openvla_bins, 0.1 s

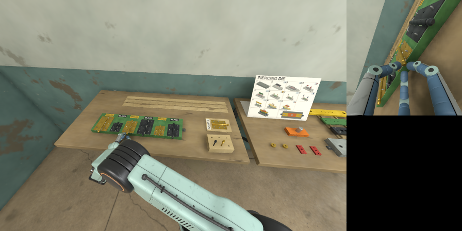R -302 131 775, 11 -55 83, -3 83 55, 14, tips 0 -16 147, 13 8 146, -13 8 146. Base. Head -12 46. Camera 1538, 0 -70 -72

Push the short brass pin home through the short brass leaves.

128 129 126 128 128 128 39 128 128 128 128 128 128 128 128 128 128 128 128 128 128
